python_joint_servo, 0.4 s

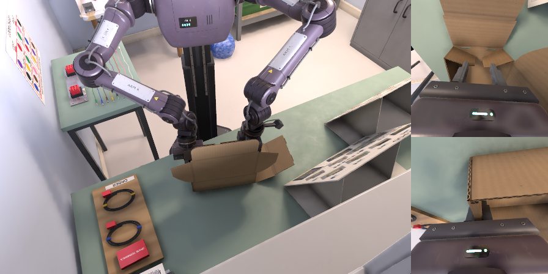R joints 71 31 -101 93 -52 -41 142, 536 -97 880, 47 -1 -88, 1 100 0, 10. L joints 92 27 -114 85 -60 5 57, 527 110 934, 4 -11 -99, 100 -2 4, 50. Torso joints 825. Base. Camera 1094 -66 1764, -63 4 -78, 13 99 -6
right.servo_j([1.238, 0.545, -1.771, 1.627, -0.900, -0.722, 2.485])
right.gripper.move(0.010)
left.servo_j([1.605, 0.475, -1.993, 1.482, -1.050, 0.088, 0.998])
left.gripper.move(0.050)
torso.move(0.825)
base.move(0.000, 0.000, 0.000)

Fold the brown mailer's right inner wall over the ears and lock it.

right.servo_j([1.213, 0.533, -1.789, 1.588, -0.851, -0.722, 2.460])
right.gripper.move(0.007)
left.servo_j([1.599, 0.468, -1.998, 1.472, -1.049, 0.090, 0.993])
